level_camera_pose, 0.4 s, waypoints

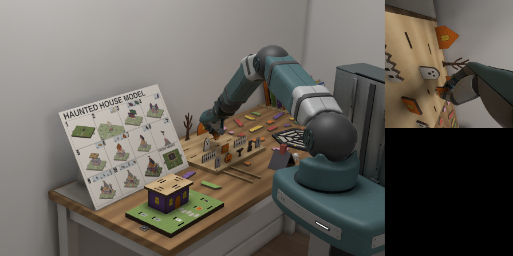R 111 748 1971, 34 79 52, -82 -2 57, 0, tips 15 39 124, 22 53 126, 4 54 125. Base. Camera 1620, 1 35 94, 100 -3 0
R528687743534579552418498557000t500500500i500500500m500500500 B500500500

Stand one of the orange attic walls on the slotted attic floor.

R518679726534579551418498557000t501510497i499493498m500498499 B500500499
